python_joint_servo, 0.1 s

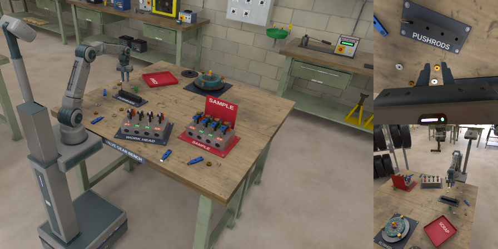R joints -12 27 -7 81 3 73 -19, 603 67 1165, -1 0 -100, 40 -92 0, 24. Torso joints 589. Base. Camera -781 -1297 2050, 72 42 -55, 54 -84 6
arm.servo_j([-0.210, 0.473, -0.127, 1.415, 0.059, 1.271, -0.333])
arm.gripper.move(0.024)
torso.move(0.589)
base.move(0.000, 0.000, 0.000)

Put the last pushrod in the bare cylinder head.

arm.servo_j([-0.265, 0.574, -0.108, 1.275, 0.062, 1.306, -0.256])
